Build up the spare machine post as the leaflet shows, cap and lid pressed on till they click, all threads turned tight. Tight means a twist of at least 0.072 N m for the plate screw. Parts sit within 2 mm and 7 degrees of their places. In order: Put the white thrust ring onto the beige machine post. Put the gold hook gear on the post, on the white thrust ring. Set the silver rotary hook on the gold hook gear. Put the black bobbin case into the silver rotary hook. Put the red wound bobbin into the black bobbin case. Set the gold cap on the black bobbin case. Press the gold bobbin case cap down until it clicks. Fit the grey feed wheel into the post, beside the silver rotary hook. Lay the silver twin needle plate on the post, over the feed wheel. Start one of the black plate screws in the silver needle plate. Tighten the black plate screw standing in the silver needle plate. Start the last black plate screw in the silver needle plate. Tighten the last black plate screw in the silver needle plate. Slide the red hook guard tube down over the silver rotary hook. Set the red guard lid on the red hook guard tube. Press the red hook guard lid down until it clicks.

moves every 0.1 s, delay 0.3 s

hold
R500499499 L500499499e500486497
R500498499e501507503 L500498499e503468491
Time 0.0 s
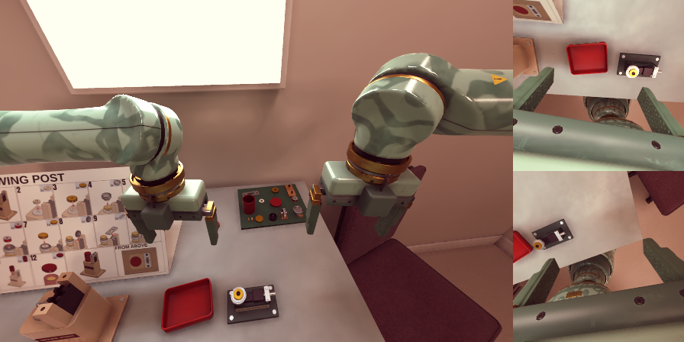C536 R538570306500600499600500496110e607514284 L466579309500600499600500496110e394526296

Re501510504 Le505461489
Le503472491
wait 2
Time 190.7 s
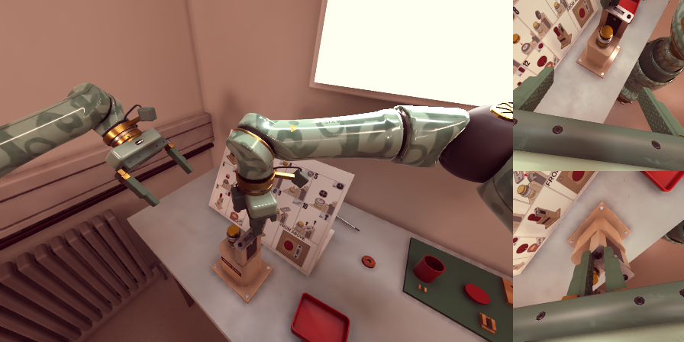C536 R499590322500600499548499412015e570525305 L454571340562575478466500406110e384544290

R500499499500442500500
R500500499500442500500
R500500500500446500500
R500499500501465500500
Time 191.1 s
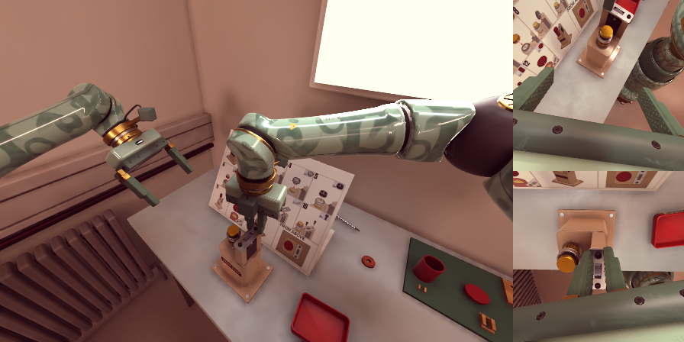C536 R499590322499600499597500476015e569524304 L454571340562575478466500406110e384544290

hold
R500500499500498500500
hold
hold
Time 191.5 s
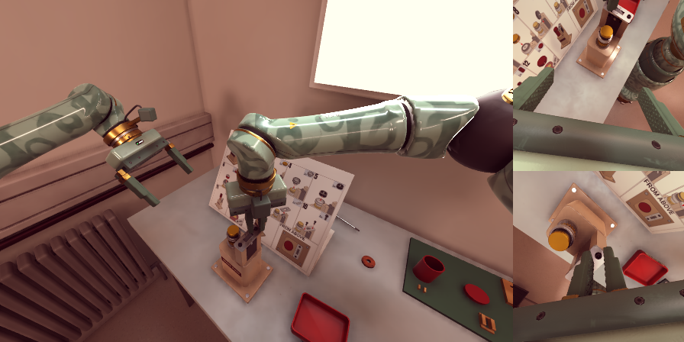C536 R499590322499600500596501528015e569522304 L454571340562575478466500406110e385544290

R500499499500500500485
hold
hold
hold
R500499499500504500500
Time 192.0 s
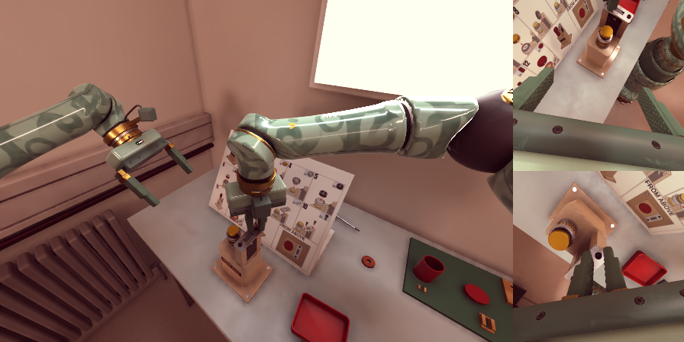C536 R499590322499600499596501528008e569522304 L454571340562575478466500406110e384544290

R500499499500523500500
R500499499500544500500
R501499499500556500500
R501499499500558500500
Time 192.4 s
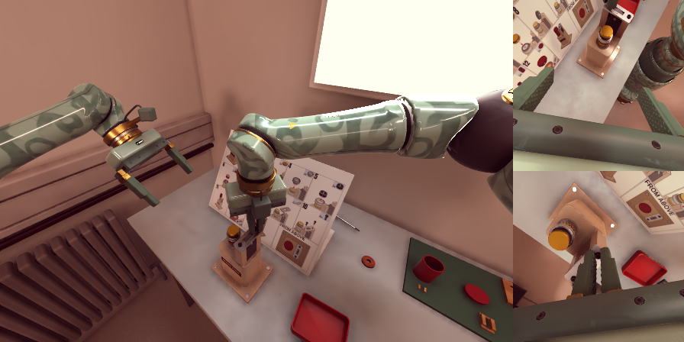C536 R499590322499600499597501526008e569522304 L454571340562575478466500406110e384544290

R501499499500558500500
R501499499500558501500
R501499499500558501500
R501499499500558500500
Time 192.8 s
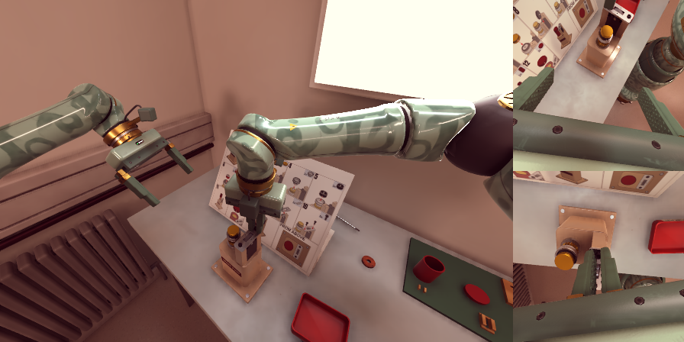C536 R499590322500600500585500448008e569524304 L454571340562575478466500406110e385544290

R501499499500559500500e501511502
R501499499500559500500
R501499499500558500500
R501499499500558500500
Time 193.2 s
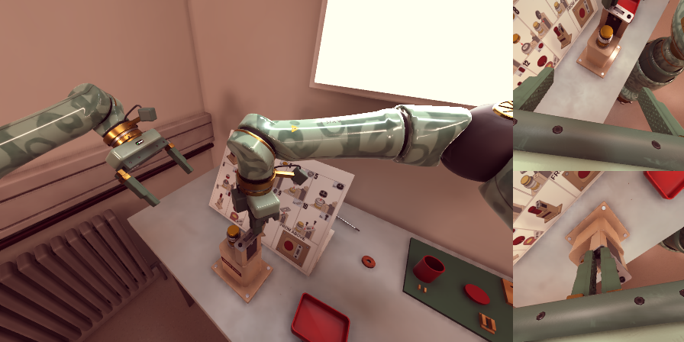C536 R499590322500600500519500402008e570528305 L454571340562575478466500406110e385544290

R501499499500558501500
R501499499500558501500
R501499499499558500500
R501499499499558500500
